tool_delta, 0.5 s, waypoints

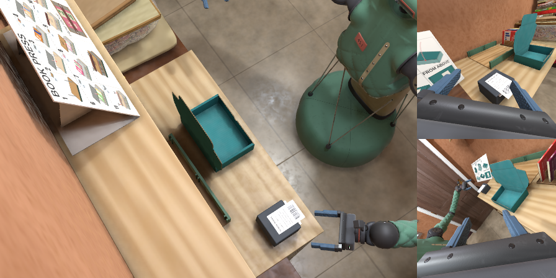R 1 1426 1077, 23 38 -90, -89 46 -3, 70. L 327 1589 294, -95 26 14, 22 31 93, 110. Base. Camera 1776, -2 93 36, 100 2 0

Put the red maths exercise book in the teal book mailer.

R596506575509486535481 L500500500500500500500 B500500500
